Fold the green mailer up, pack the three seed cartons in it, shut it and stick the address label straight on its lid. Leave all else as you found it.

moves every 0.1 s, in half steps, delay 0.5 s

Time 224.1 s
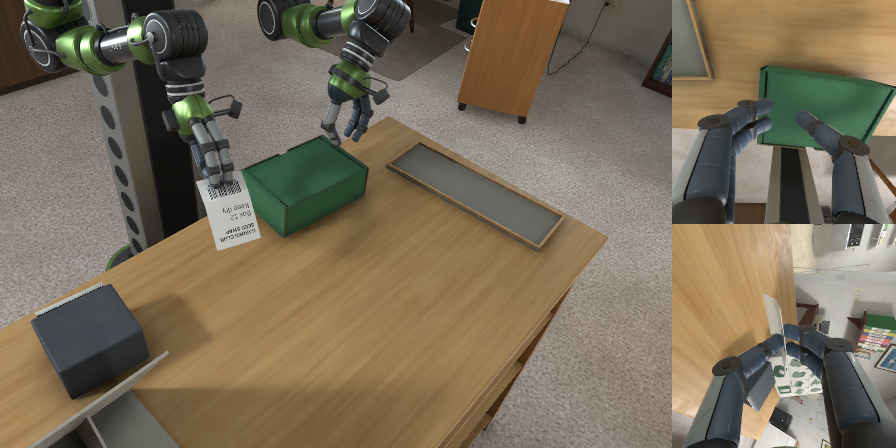C543 R463639421543546423530412464000t500492645i512506646m488507646e375626499 L514651473502600497428500431024t500521646i512480646m488480647e480626552

R555516629491476484500
R552510632488470481500
R547506632487466477500
R540504627488464476500
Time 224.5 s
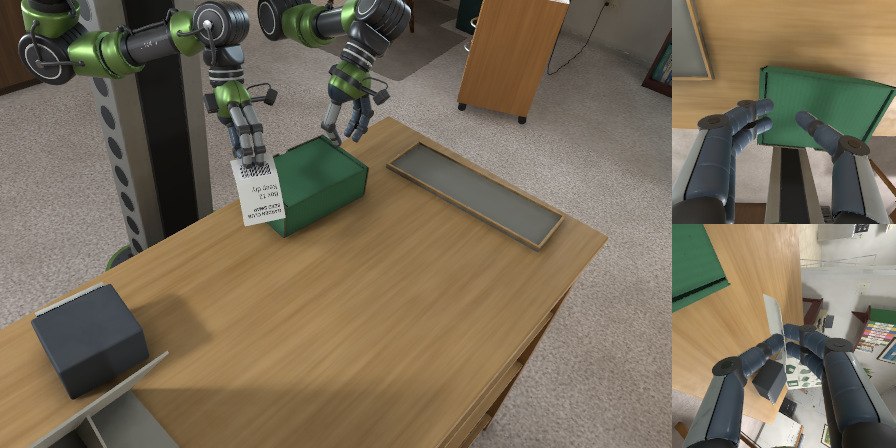C543 R475643442537548420529412461000t500492645i512506646m488507646e378627490 L514651473502600497428500431024t500521646i512480646m488480647e480626552

R527502596491472481500
hold
hold
hold
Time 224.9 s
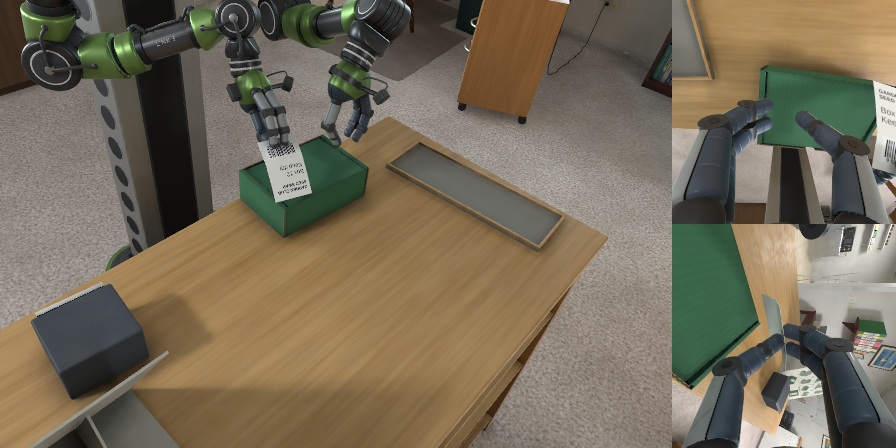C543 R483645459547541422526409468000t500492645i512506646m488507646e378627487 L514651473502600497428500431024t500521646i512480646m488480647e480626552

R500500503501498499500
hold
hold
R499516499501500501500
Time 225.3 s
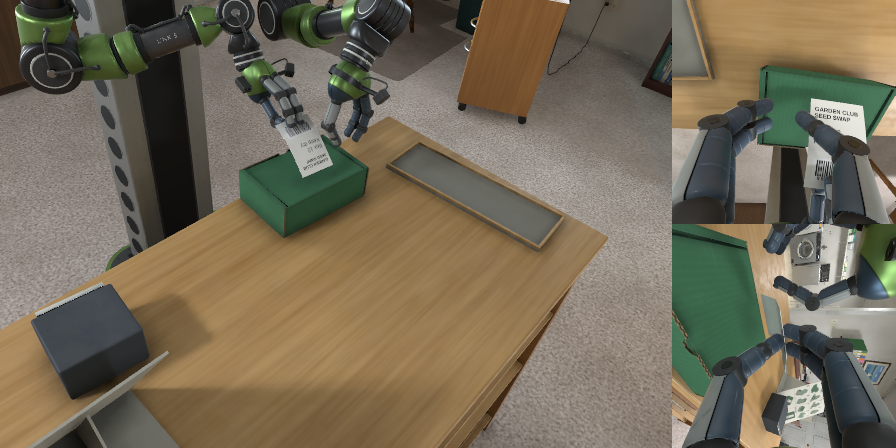C543 R488646475562531428521405477000t500492645i512506646m488507646e377627484 L514651473502600497428500431024t500521646i512480646m488480647e480626552

R497532494501502501500
R497546494504502504500
R496550496507502507500
R496546498512502510500
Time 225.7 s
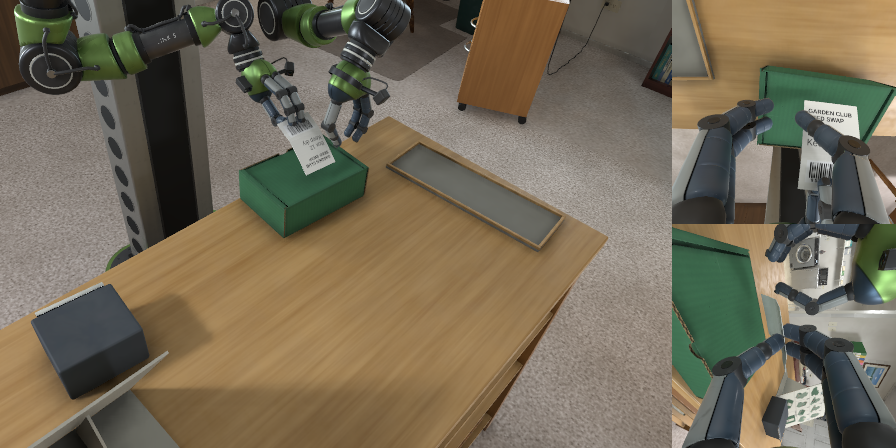C543 R489646476563531429520405477000t500492645i512506646m488507646e377627484 L514651473502600497428500431024t500521646i512480646m488480647e480626552

R497542500517502515500
R499538501522500518500
R499534501523500519500
R499532501525500521500
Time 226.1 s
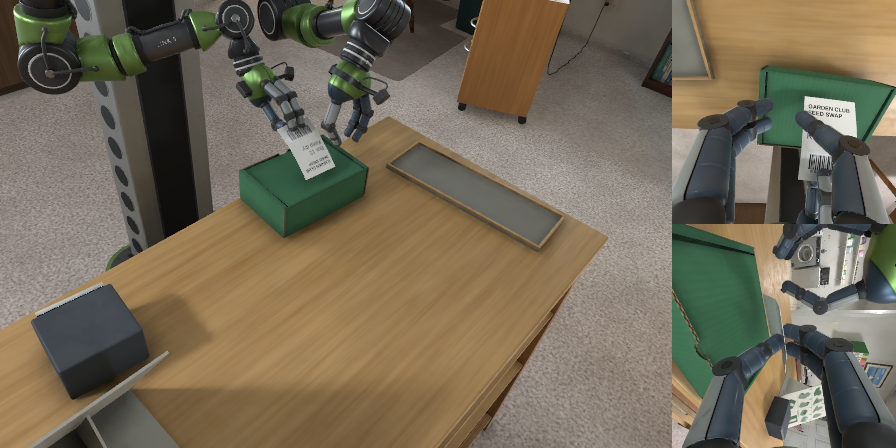C543 R489650475562532429521405476000t500492645i512506646m488507646e377627484 L514651473502600497428500431024t500521646i512480646m488480647e480626552

R499528501523500519500
R499520501518500516500
hold
hold
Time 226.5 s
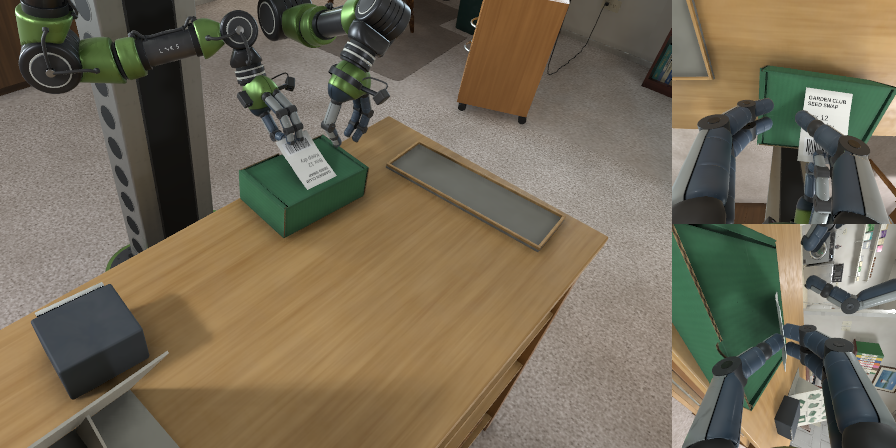C543 R488657475559543432528410468000t500492645i512506646m488507646e378627485 L514651473502600497428500431024t500521646i512480646m488480647e480626552

hold
hold
L471518475
L445536450500502500500t500495498i500504499m500504499
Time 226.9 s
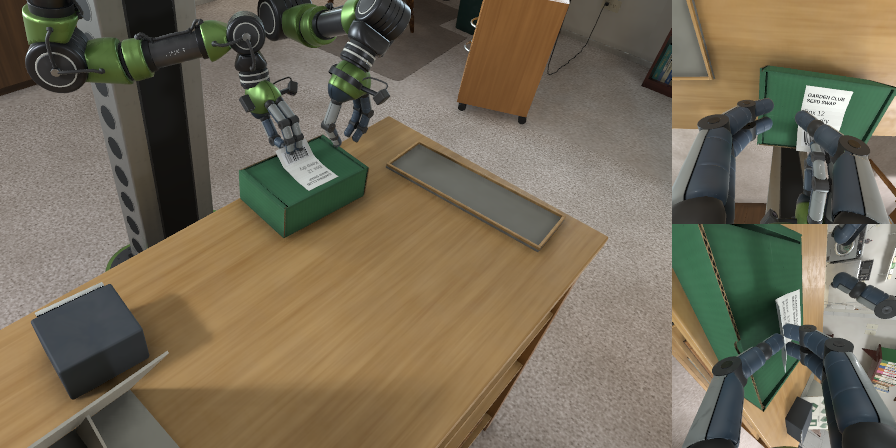C543 R488662475555555437536416458000t500492645i512506646m488507646e380628486 L514651473502600497428500431024t500521646i512480646m488480647e480626552

L428550436t500498500i500502500m500502500
L433552440t500493498i500505499m500506499
L450550456t500488496i500509497m500510497
L467548473t500501501i500499501m500499501
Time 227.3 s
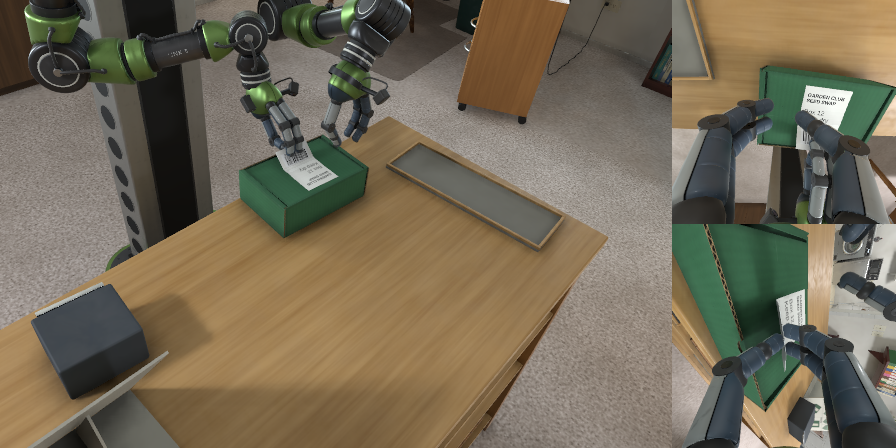C543 R488662475554557438537418457000t500492645i512506646m488507646e381628487 L514651473502600497428500431024t500521646i512480646m488480647e480626552

L482542487m500496501
L490538495
L496534498
L497532500i500499500m500499500
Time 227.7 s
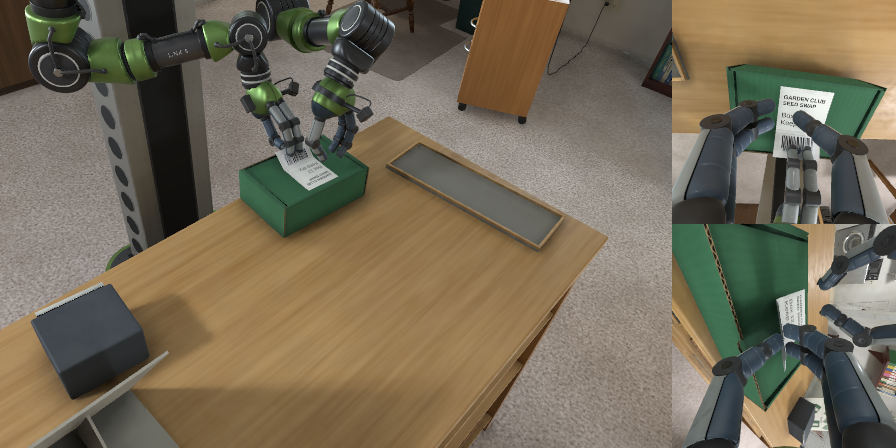C543 R488662475554557438537418457000t500492645i512506646m488507646e381628487 L505658464503600498427500431015t500516644i512484646m488484646e478626550

L499534501
L499538501t500503500
Lt500503501
L499538501t500504502
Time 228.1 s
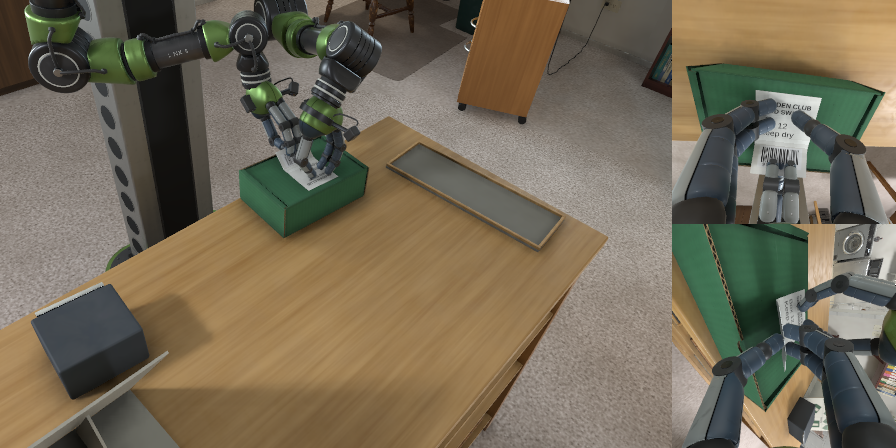C543 R488662475554557438537418457000t500492645i512506646m488507646e381628487 L502664461502600498427500431018t500518645i512483647m488483646e477626551

Lt500498500i500502500m500502500
Lt500490497i500508498m500508499
Lt500483493i500514496m500514496
Lt500481492i500516495m500515496
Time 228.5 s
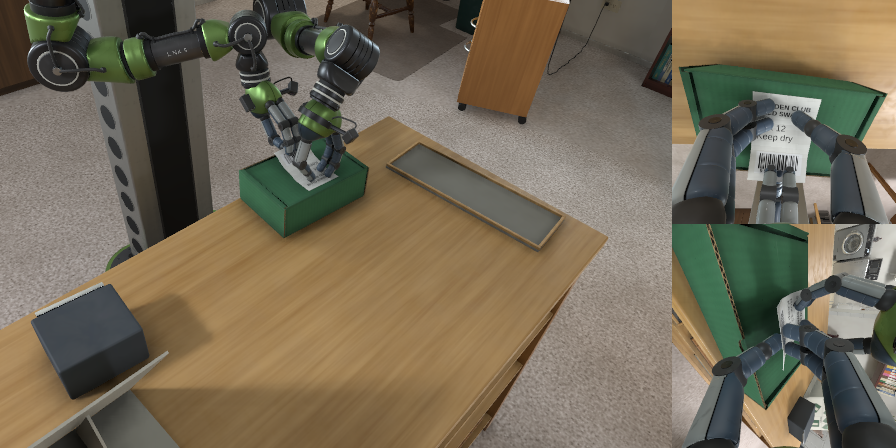C543 R488662475554557438537418457000t500492645i512507646m488507646e381628487 L502665461503600497427500431018t500517644i512482646m488481645e477626551

R503498497503500500500t500502499 Lt500488495i500511497
R502498493513500502500t500501500i500499500m500499500 Lt500500501i500502502m500503502
R502498490524500502500t500499500i500501500m500501500 Lt500506504i500497504m500497504
R502498487535500503500t500498500i500502500m500503500 Lt500509505i500494505m500495505
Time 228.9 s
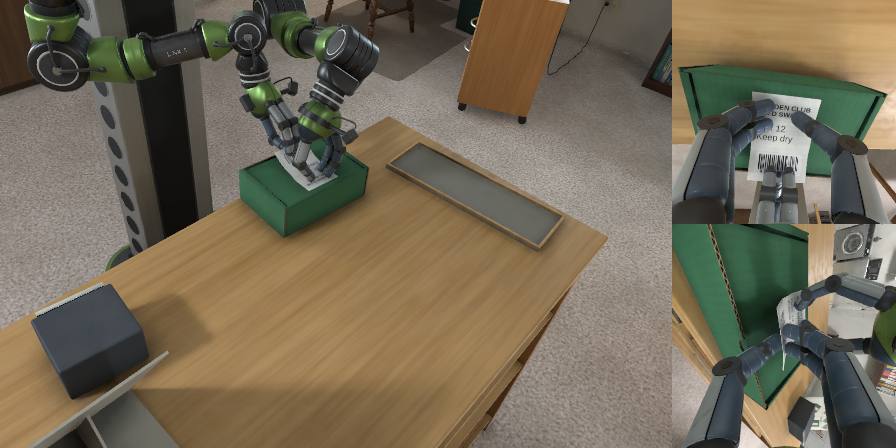C543 R488662475554557438537418457000t500492645i512507646m488507646e381628487 L502665461503600497427500432014t500514643i512484644m488483644e477626550

R502498487544500503500t500496500i500504500m500504500 Lt500511505i500492505m500493505
R502498484548500504500t500495500i500505500m500505500 Lt500512505i500491505m500492505
R502498484551502504500t500488500i500510500m500510500 Lt500512506i500490505m500491505
R502500484549504503500t500488500 Lt500512506m500490505
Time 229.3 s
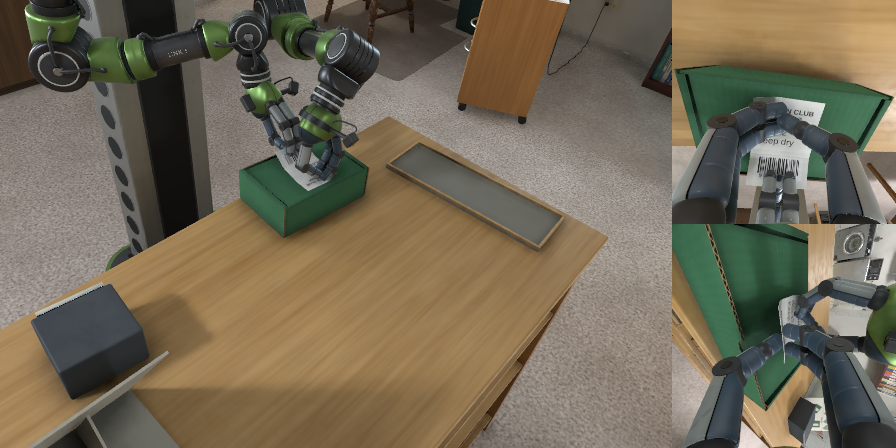C543 R488662475553559440538419454000t500492645i512507646m488507646e381628487 L502666461503600497427500431000t500502638i512495640m488494640e477626551

R500500486547504503500t500489500 Lt500513506i500490505
R498500489542504501500t500493500 Li500489506m500490506
R495500494538504503500
R490502501530504502500t500498501 Lm500490506
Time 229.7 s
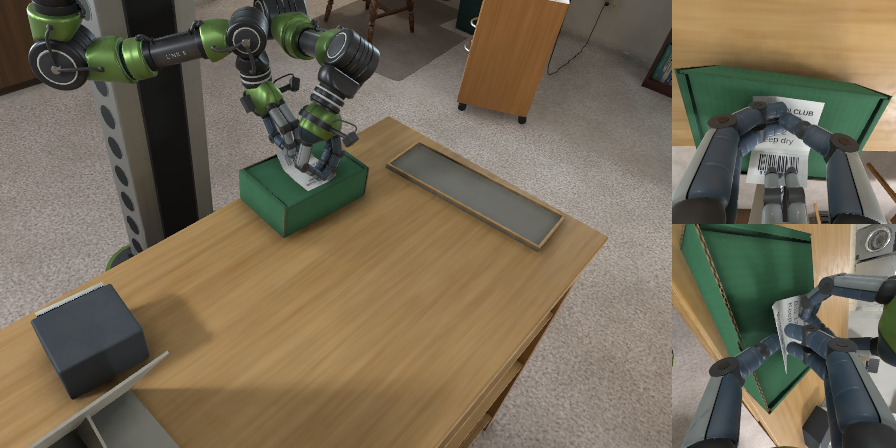C543 R489662474552572454539432438006t500488645i512511646m488511646e383628489 L502666461503600497427500431000t500504639i512494641m488494640e477626551

R486502508520504503500t500499501 Lt500513506
R481502515t500500501 L498528504
R478500521i500501500
R475498526500498500500t500499500
